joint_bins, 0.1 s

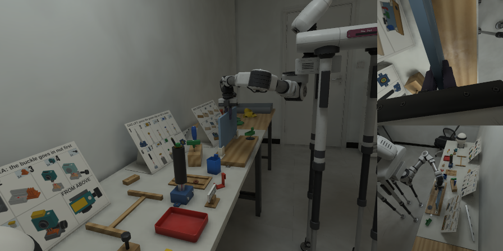R joints -71 104 84 128 75 86 33, 612 36 211, 0 0 -100, -100 0 0, 12. Torso joints 658. Base. Camera 232 1452 517, 41 -88 -23, -91 -40 -7

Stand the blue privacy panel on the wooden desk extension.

129 128 130 128 130 127 127 1 128 128 128 128
